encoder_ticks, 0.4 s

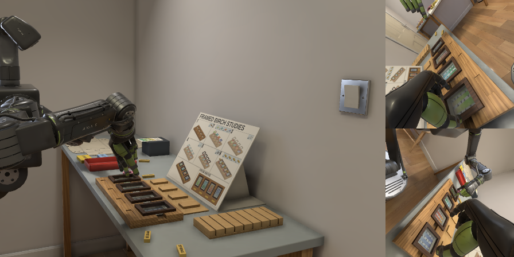R joints 99 103 -88 127 125 -68 -83, 318 -325 165, 42 4 -91, -9 100 0, 47, tips 15 4 125, 15 90 126, 6 43 74, -10 41 66, -21 39 60. L joints 53 31 -56 116 70 -75 -22, 399 11 58, 17 0 -99, 0 100 0, 40, tips 15 -9 125, 15 -85 125, 6 -43 74, -10 -41 66, -21 -40 59. Torso joints 344. Base. Camera -1 -1382 461, 43 89 -16, 90 -44 3
3178,3223,1051,3489,3472,1274,1104,47,15,4,125,15,90,126,6,43,74,-10,41,66,-21,39,60,2656,2400,1409,3368,2846,1192,1795,40,15,-9,125,15,-85,125,6,-43,74,-10,-41,66,-21,-40,59,344,0,0,2048

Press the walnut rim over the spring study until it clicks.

3178,3223,1051,3489,3472,1275,1104,47,15,4,125,15,89,126,6,43,74,-10,41,65,-21,39,60,2656,2401,1409,3368,2845,1193,1795,31,16,-18,124,16,-75,125,6,-44,73,-10,-41,65,-21,-40,59,344,0,0,2048
